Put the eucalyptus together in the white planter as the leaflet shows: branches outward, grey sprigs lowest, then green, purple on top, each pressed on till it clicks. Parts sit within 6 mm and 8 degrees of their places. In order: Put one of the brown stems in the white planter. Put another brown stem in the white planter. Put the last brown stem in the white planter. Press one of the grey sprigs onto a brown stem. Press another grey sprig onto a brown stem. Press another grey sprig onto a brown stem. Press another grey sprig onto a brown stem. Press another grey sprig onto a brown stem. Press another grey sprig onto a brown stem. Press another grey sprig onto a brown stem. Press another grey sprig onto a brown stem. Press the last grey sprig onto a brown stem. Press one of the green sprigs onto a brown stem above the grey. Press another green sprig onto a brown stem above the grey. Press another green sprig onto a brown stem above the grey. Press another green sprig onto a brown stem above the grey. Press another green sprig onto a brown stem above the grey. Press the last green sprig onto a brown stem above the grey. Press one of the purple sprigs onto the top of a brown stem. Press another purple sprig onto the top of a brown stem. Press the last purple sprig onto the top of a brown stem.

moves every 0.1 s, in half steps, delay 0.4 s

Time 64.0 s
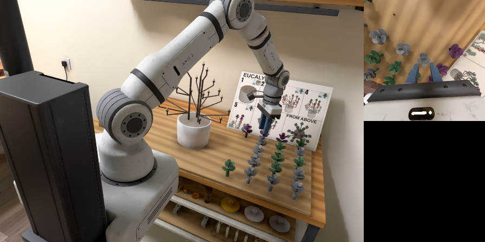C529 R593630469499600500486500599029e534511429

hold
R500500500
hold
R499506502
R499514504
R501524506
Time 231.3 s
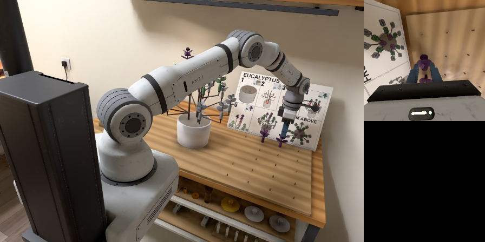C529 R620638478501600500456500410029e548538434

R500500500500500500471
hold
hold
hold
hold
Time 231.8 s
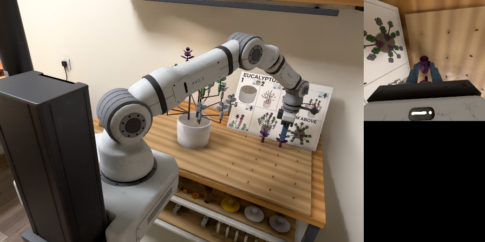C529 R620639478501600500456500410029e549539434

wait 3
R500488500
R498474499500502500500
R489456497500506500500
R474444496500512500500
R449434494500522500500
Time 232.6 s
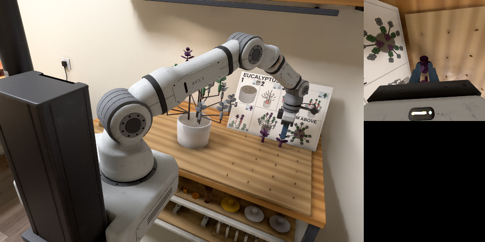C529 R620639478501600500456500410019e548539434

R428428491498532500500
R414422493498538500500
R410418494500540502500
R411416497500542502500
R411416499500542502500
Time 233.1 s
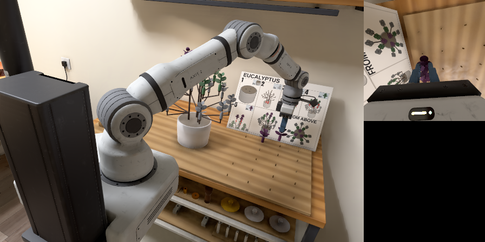C529 R611625477502600500443501418020e541522432

R412416503499540502500
R413414505498540500500
R414412509500540500500
R416410510500540502500
R418410512500540502500
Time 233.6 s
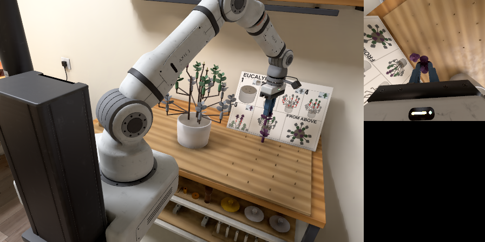C529 R591606476501600500420501440019e524500427

R419410516499538502500
R420408518498538500500
R420408520500538502500
R423408521500538502500
R424408525500538502500
